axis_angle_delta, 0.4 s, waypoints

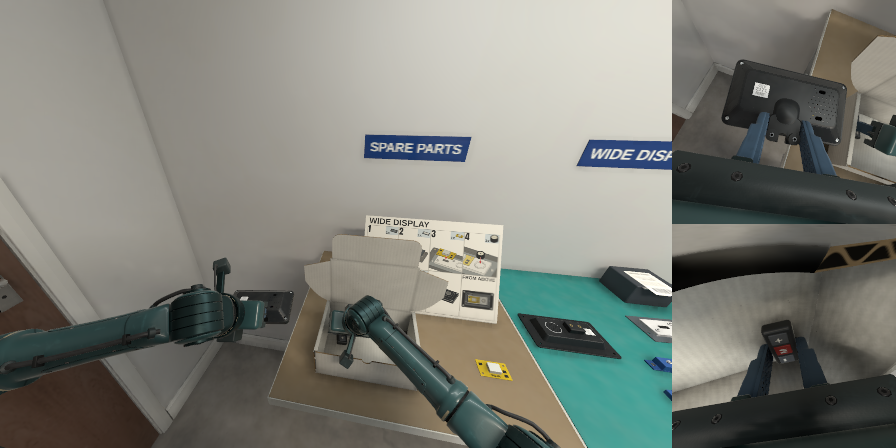R 551 74 24, 41 30 -86, -20 95 23, 29. L 442 264 185, 66 10 -75, 15 -99 0, 36. Base. Camera 119 16 606, 87 15 -48, 17 -98 0

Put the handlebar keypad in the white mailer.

right position: 0.0 0.2 0.0; rotation: 0.16 -0.96 0.23 0.1; gripper: 4.4
left position: 0.0 -0.1 0.0; rotation: 0.81 0.59 -0.02 0.5; gripper: 0.0
base: 0.0 0.0 0.0
